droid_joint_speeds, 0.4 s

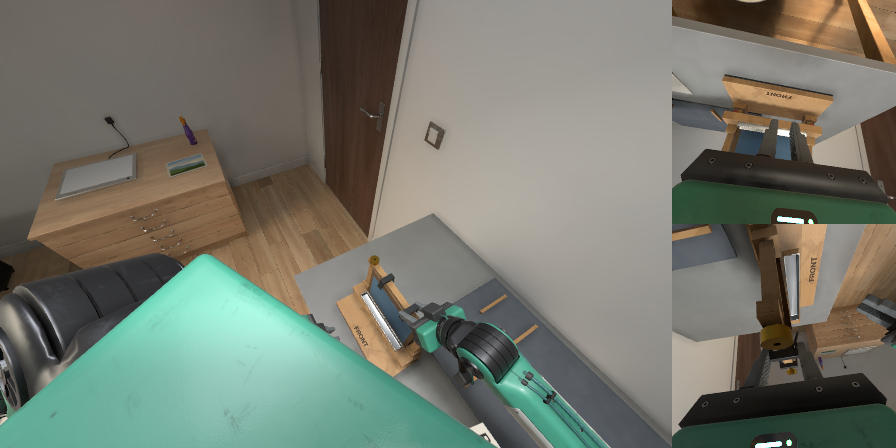R joints 24 35 -62 128 29 -62 12, 410 -1 251, 34 59 -73, -87 49 -1, 39. L joints -35 35 -29 133 -5 -45 19, 279 155 145, 57 -33 -76, 50 87 -1, 18. Torso joints 837. Base. Head 32 50. Camera 117 41 864, 54 34 -77, 53 -85 0

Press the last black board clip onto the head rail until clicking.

[-0.04, 0.00, -0.02, -0.08, -0.02, 0.10, -0.04, 1.00, 0.01, 0.00, 0.00, 0.00, 0.01, -0.01, 0.00, 0.84, -0.001, 0.000, 0.000, 0.000, 0.00, 0.00]
